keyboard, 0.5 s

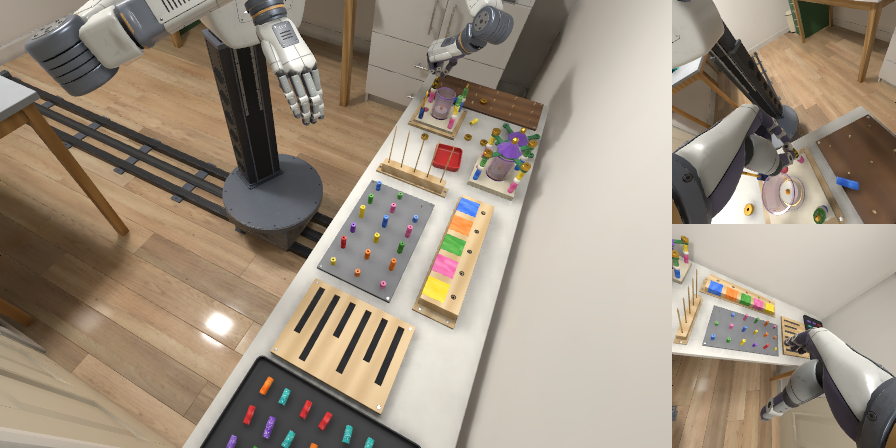R -54 428 601, 0 100 0, 61 0 -79, 96, tips 15 -12 123, 21 106 124, 4 106 125, -13 107 122, -28 104 102. L 324 595 983, 12 97 21, 87 0 -50, 4, tips 15 -34 124, 16 -60 125, 7 -45 63, -10 -42 56, -22 -42 51. Base. Camera 1517, 3 81 58, 100 -4 0

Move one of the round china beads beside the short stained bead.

L> f5 x4 thumb 1 0 0 ring 0 -1 -1
